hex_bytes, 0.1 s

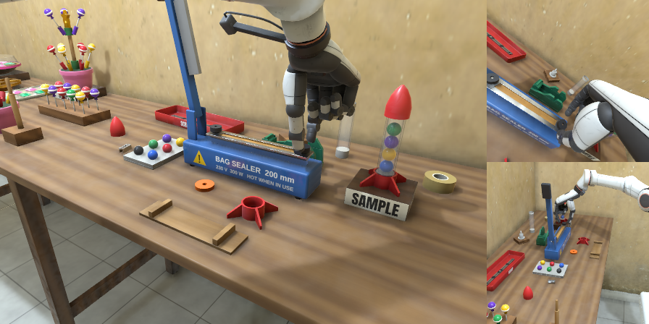R 119 230 602, 0 100 0, 54 0 84, 22, tips 21 36 177, 22 97 178, 9 62 105, -14 58 92, -31 57 82. Base. Camera 344, 0 42 91, 100 0 0

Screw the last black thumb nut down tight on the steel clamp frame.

8127E67347C67DB800AF78027DB80080282E8008008008008007FA81180A7F280C800800800
